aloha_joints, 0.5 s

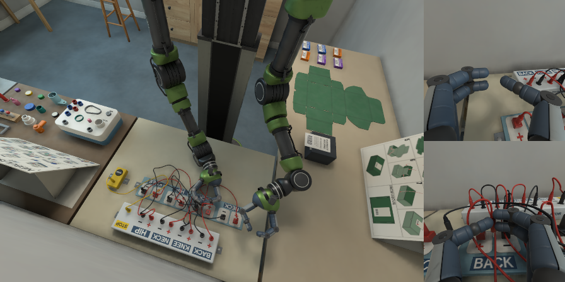R joints -50 3 49 18 39 74, 500 81 61, 100 -1 2, -1 -100 4, 0, tips 0 -10 127, 12 6 131, -12 7 131. L joints 30 -7 84 82 -79 -6, 554 271 129, 96 -17 -21, -18 -98 -4, 17, tips 0 18 129, 12 -17 131, -12 -16 130. Torso joints 730. Base. Camera 671 124 810, -52 -10 -85, -28 96 6
[0.528, -0.128, 1.462, 1.423, -1.380, -0.104, 0.14, 0.000, 0.018, 0.129, 0.012, -0.017, 0.131, -0.012, -0.016, 0.130, -0.875, 0.054, 0.855, 0.307, 0.675, 1.291, 0.00, 0.000, -0.010, 0.127, 0.012, 0.006, 0.131, -0.012, 0.007, 0.131, 0.730, 0.000, 0.000, 0.000]

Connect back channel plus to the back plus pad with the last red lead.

[0.528, -0.129, 1.464, 1.423, -1.380, -0.104, 0.14, 0.000, 0.018, 0.129, 0.012, -0.016, 0.131, -0.012, -0.016, 0.130, -0.890, 0.120, 0.822, 0.344, 0.648, 1.255, 0.00, 0.000, 0.000, 0.120, 0.012, -0.004, 0.125, -0.012, -0.003, 0.125, 0.730, 0.000, 0.000, 0.000]
